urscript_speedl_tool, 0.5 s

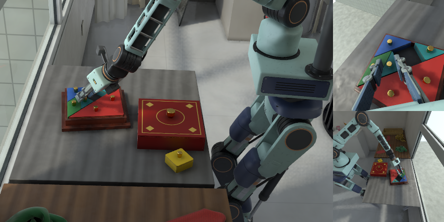R -207 869 1356, -50 75 45, 67 0 74, 33. Camera 943, 4 56 83, 100 -7 0

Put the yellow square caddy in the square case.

speedl(in_tool([-0.052, 0.016, -0.135, 0.12, -0.03, -0.15]), a=5)
rq_move(178)
